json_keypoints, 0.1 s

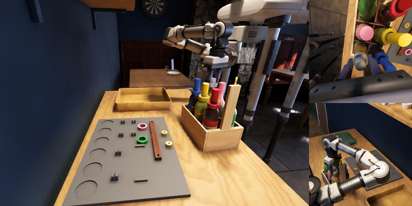R 454 248 227, 1 -1 -100, 91 41 1, 44. Base. Camera 843 896 427, -16 -90 -40, -99 17 2
{"arm": {"points": [452.6, 249.2, 346.6, 424.7, 235.1, 226.4, 483.1, 261.5, 226.8]}, "base": [0.0, 0.0, 0.000]}

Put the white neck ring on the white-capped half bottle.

{"arm": {"points": [452.1, 248.1, 322.6, 427.7, 235.8, 202.4, 479.1, 259.0, 202.8]}, "base": [0.0, 0.1, 0.000]}
